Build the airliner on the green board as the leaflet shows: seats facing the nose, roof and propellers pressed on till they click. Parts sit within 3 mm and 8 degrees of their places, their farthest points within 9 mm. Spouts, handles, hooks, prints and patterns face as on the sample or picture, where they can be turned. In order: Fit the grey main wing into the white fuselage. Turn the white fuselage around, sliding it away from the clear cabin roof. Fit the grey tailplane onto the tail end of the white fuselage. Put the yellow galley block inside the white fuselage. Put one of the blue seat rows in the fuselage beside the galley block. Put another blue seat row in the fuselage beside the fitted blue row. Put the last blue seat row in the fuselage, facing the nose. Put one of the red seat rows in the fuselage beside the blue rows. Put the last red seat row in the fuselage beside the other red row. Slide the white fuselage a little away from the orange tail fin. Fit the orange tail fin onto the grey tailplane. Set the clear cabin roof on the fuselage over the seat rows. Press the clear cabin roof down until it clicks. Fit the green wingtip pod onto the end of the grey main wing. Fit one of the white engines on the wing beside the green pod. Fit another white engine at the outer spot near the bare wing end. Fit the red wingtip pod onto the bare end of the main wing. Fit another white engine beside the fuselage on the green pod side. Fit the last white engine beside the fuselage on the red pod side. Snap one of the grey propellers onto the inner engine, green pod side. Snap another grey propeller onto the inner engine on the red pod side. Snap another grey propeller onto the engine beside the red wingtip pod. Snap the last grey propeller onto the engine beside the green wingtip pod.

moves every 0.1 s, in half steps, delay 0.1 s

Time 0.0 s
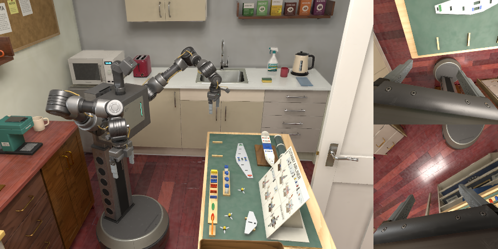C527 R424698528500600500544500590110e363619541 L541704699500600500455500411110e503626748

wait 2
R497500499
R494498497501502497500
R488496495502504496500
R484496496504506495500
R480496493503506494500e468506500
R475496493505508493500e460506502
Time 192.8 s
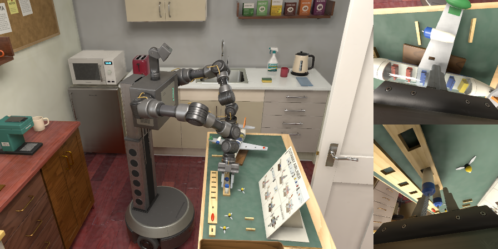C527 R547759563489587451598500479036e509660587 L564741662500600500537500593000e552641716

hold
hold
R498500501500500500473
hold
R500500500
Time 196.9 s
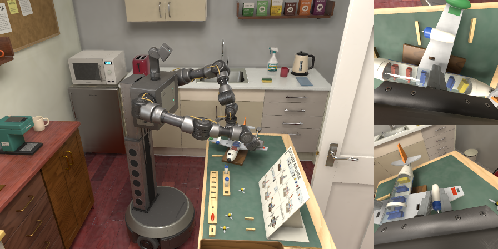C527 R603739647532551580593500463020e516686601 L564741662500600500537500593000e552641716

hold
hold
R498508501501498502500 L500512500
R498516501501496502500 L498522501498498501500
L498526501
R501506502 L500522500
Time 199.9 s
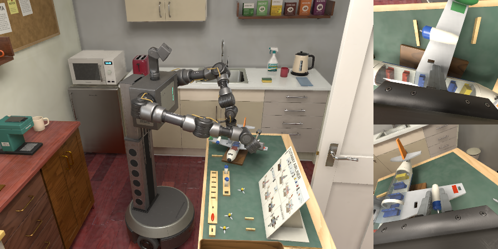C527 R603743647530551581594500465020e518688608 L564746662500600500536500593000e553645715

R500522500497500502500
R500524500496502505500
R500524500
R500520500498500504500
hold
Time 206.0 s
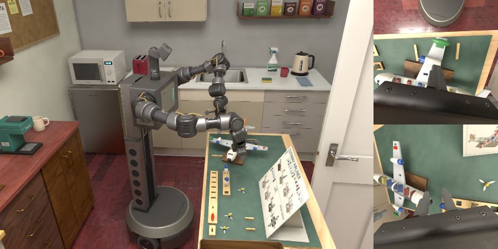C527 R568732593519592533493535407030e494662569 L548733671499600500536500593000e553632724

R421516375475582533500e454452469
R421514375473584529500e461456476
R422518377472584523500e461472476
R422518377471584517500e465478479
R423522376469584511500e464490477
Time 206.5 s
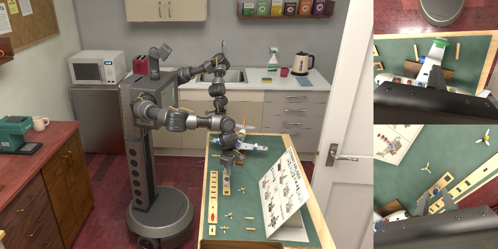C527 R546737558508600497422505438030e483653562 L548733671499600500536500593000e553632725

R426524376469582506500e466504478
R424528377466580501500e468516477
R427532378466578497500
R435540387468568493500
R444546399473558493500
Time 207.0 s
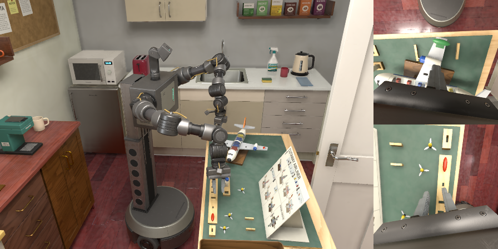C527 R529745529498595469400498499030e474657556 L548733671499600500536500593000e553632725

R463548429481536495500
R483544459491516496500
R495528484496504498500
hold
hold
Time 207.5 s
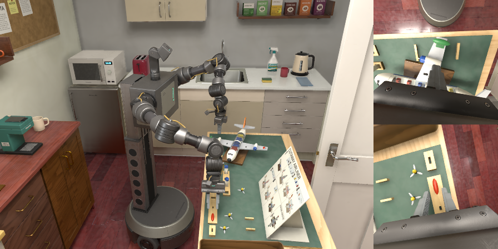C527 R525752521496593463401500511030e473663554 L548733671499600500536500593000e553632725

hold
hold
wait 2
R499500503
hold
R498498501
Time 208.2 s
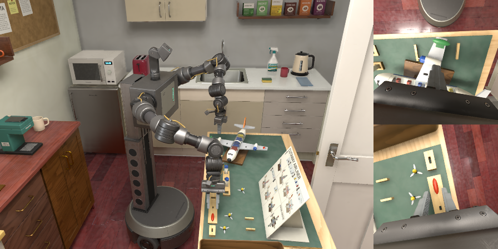C527 R525752521496593463401500511030e473663554 L548733671499600500536500593000e553632725

hold
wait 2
R501514497
R502528492
R501540486
R501544481
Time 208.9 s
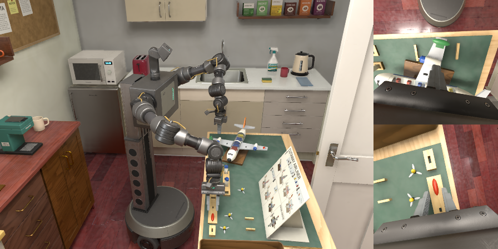C527 R525756520496593463401500511030e474666555 L548733671499600500536500593000e553632725

R498538485498500501500
R498526489
R497512495
R499504498
hold
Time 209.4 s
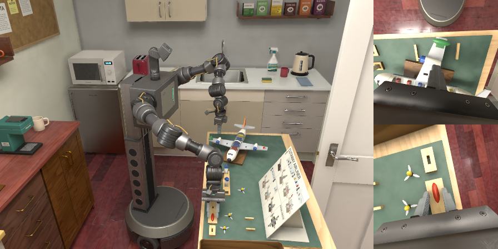C527 R525762517496592462401500511030e475670555 L548733671499600500536500593000e553632725

R500500500500500500478
hold
hold
hold
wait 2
R500500500500500500494
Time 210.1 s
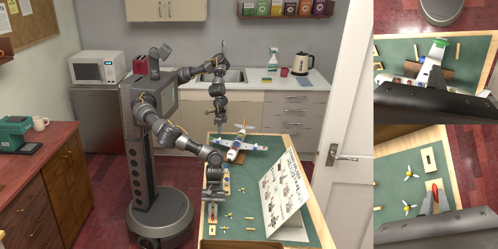C527 R525762517496593462401500511013e476670555 L548733671499600500536500593000e553632725

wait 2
R501486502
R501472502
R500456500
R498446501
R498450501
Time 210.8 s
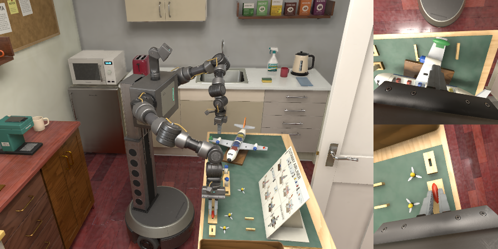C527 R525755517496593462401500511013e474665555 L548733671499600500536500593000e553632725

R500462500
R500480500
hold
hold
hold
B500500504
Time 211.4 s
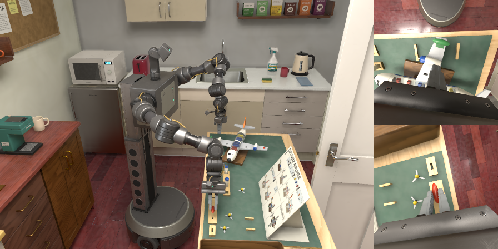C527 R525750517496593462401500511013e473663554 L548733671499600500536500593000e553632725

B500500518
R502498503 B500500536
R506498506 L503500505 B500500551
R507496508 B500500559
L501500506 B500500560
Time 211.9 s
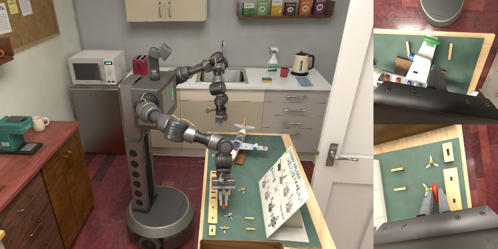C527 R547750529500593462400500499013e495663562 L551733684499600501525500597000e549632741

B500500555
B500500543
B500500525
R497502495
R496502493 L500500496
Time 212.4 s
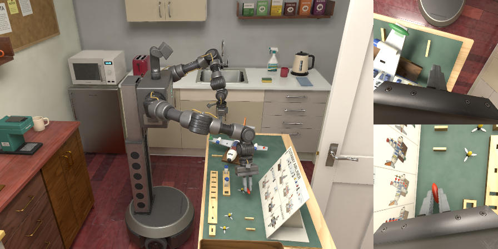C527 R573750550506592462401500483013e514663571 L553733703499600500509500600000e543632756

hold
L499500498
hold
hold
hold
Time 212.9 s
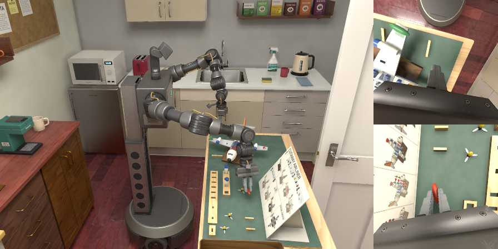C527 R573750548506593463401500483013e513663570 L553733703499600500510500600000e543632756

hold
R507494517503488505500 L503494482495484503500
R519488540506472510500 L510488462490464506500
R534478571511448515500 L520482435481440511500
R544474592515430519500 L525480416475422517500
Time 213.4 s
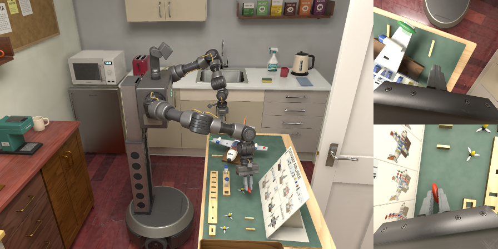C527 R576748555507594467406495465013e515661573 L555731695496600493487507599000e544635756

R552470611518416520500 L527478403475412524500
R556468620520410519500 L529482398476408530500
R558466624520406514500 L528492396477410536500
R558468624518402511500 L529506398478412538500
R558470624516402504500e539472563 L524530417483428535500
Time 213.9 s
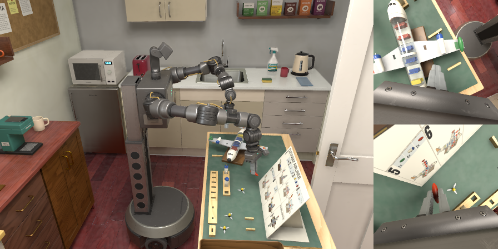C527 R588741582510599488451494413013e525655585 L561728673486594469425511565000e548650751

R558470624517402502500 L519552436487446529500
R558470624517402497500 L509560464491470517500
R558474624516404491500 L504556486497488506500e502538492
R558476624517404486500 L499534498e501516497
R557480622517404481500 L498514501
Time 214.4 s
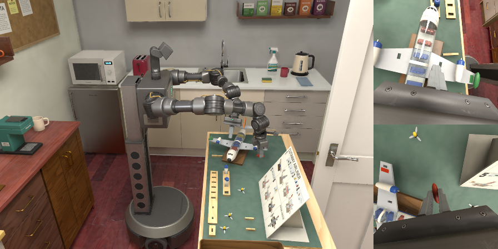C527 R604734616512598513541507409013e533651603 L564740662482588457407499536000e549664747

R557486622515404478500
R556496620514408476500
R546514600512426477500
R535530577511444480500
R520542539506468487500e513548527
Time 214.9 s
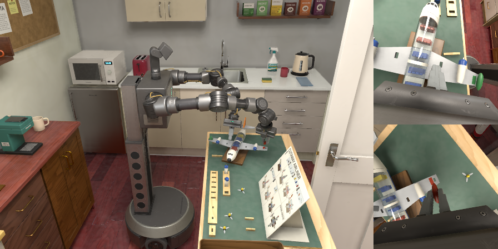C527 R616733641513594532589503454013e540657620 L564740662483588457407500537000e549664747

R507544512e510542513
R500530500
R500512500
R500500500
hold
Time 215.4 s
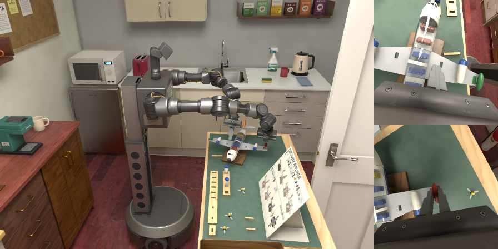C527 R618740644514593535593500463013e541663622 L564740662483588457407500537000e549664747

hold
R501508497 L500512500
R502516499 L500524500
R501514502500498500500 L500526500498498501500
L500520500
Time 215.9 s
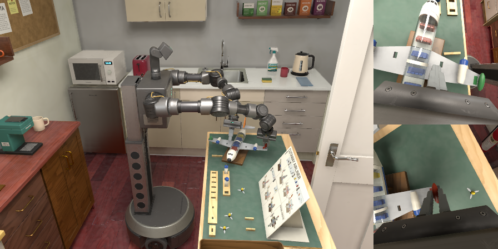C527 R618742644514593535593500463013e541664622 L564743662483588457407500537000e549666747

L498516501500500500500
L497516502502500499500
L497520502
L495524503504500500500
R503502498
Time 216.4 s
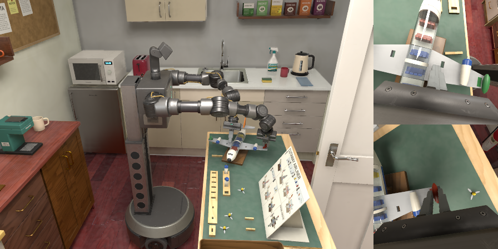C527 R618742644514593535593500464013e541664623 L564745662484588456407501536000e550667747

hold
L495524503
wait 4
R503502498
hold
R503504498
hold
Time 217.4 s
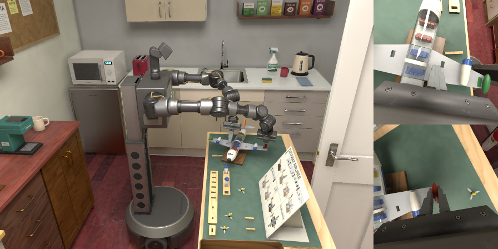C527 R618742644514593535593500464013e541665623 L564745662484588456407501536000e550667747

hold
hold
R503506501
R504510502501502502500
R504514500
R504514500
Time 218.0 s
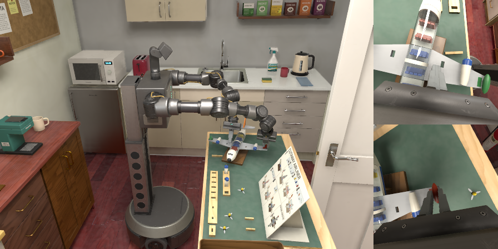C527 R618744644513593536593501463013e542666624 L564745662484588456407501536000e550667747

hold
hold
R502508499500500500500
hold
R501508497
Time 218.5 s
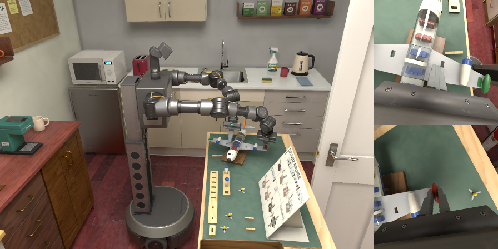C527 R618744644514592536593500463013e542667623 L564745662484588456407501536000e550667747

R497508495
hold
R499508494
R502508496
R504508500
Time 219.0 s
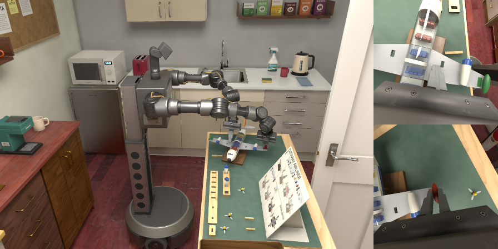C527 R618744644514592536593500463013e542667623 L564745662484588456407501536000e550667747

R504506502
R502506503498500501500
R500506504
R498506504
R497506502
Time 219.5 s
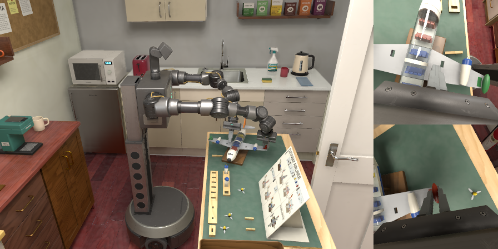C527 R618744644514593535593500463013e542666623 L564745662484589456407501536000e550667747

R496506500
R497506499
R499506498
hold
hold
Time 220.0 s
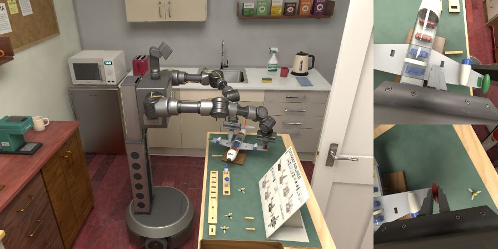C527 R618744644514593535593500463013e542666623 L564745662484589456407501536000e550667747

R499510498
R499514498
R499516498
R499520498
hold
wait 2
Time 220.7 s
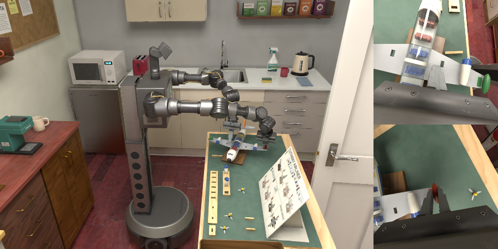C527 R618745644514592536593500463013e541667622 L564745662484589456407501536000e550667747

R499510498
R499504498499500505511
R499502498
R499502498499500503500
hold
R503498498 L497522499
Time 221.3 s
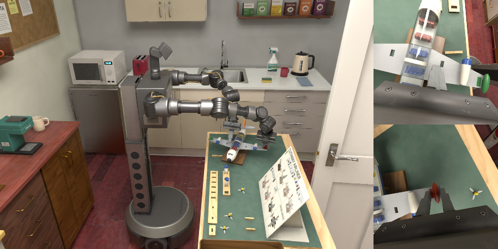C527 R617745644513593535593501463024e542667623 L564745662484589456407501536000e550667747

R503484498 L497506499
R500464496500500500511 L497484502
R486446483499504503500 L493456508503500501500
R465438467496508505500 L489432520504500500500
R437440444493514508500 L475436553510500497500
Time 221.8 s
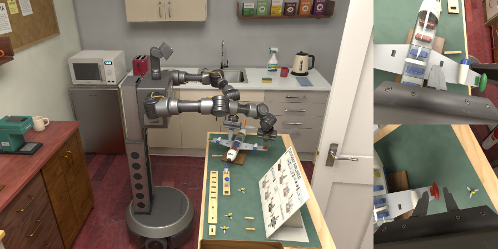C527 R616737642512593534592502461035e540657618 L564740663483589458407500536000e550662749

R417454421490520510500 L463456584518500494500
R407470408489522513500 L455478609521500492500e503450577
R403480404489524513500e441468391 L449492624525500490500
R402488402488524511500 L448504630525500490500
R399492401486524512500 L446510631526500492500
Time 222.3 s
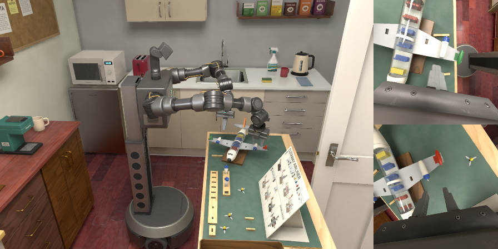C527 R595728621509597524584506445035e526645591 L554732687490596472407500535000e550651767

R398500400486526512500 L444516632527500491500
R399504401486526512500 L446518631527500491500
R401510400485526511500 L451520623525502490500e491480549
R401516400485526511500 L454520612523502491500e492480542
R402524402486526508500 L463516588518500494500e490478522
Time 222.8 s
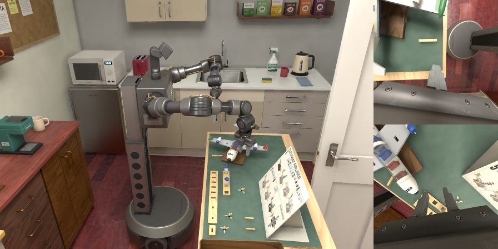C527 R571728597505599511569505428035e508642571 L541736718498600492407501536000e548646781

R404530405486524508500 L474512563514500496500e491470512
R415544417488522507500 L486508531e494478501
R432554431490518506500 L495504512
R459556457493510504500
R483548482497504502500
